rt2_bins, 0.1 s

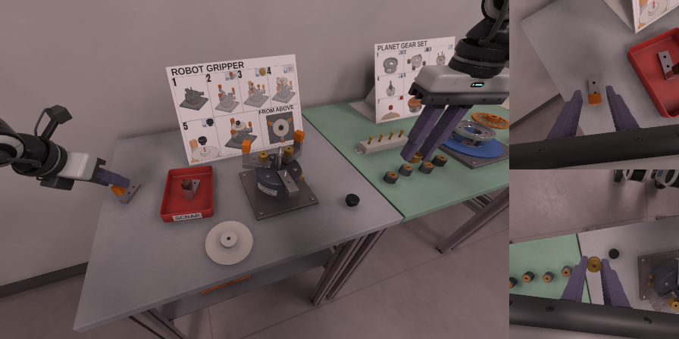R 494 -343 197, 0 0 -100, 1 100 0, 24. L 542 350 76, 51 -8 -86, -16 -99 0, 44. Head -1 43. Camera 153 -2 475, 73 -1 -68, -2 -100 0

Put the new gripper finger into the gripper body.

0 128 128 128 128 128 128 255 128 128 122 128 128 128 167 128 128
